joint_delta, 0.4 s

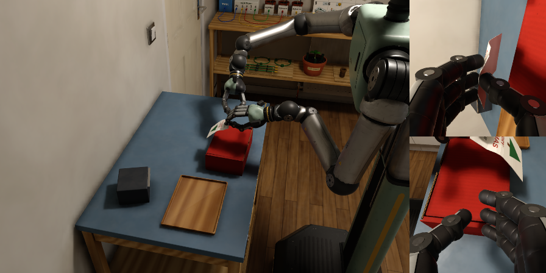R joints 61 50 -77 85 -54 29 115, 543 -138 145, -4 79 -61, 99 11 8, 9, tips 0 -16 145, 23 10 147, 0 10 147, -23 11 147. L joints 7 6 -65 111 70 -36 -15, 533 -12 182, 94 -5 -35, -35 2 -94, 0, tips 0 10 144, 23 -3 146, 0 -4 147, -23 -3 146. Torso joints 856. Base. Camera 363 1121 977, 19 -77 -61, -97 -23 -1

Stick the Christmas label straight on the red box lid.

R495461502487510475514494t500505500i500499500m500500499r500500500 L459500491485483527519500t500497499i500500500m500505498r500500500 B500500500
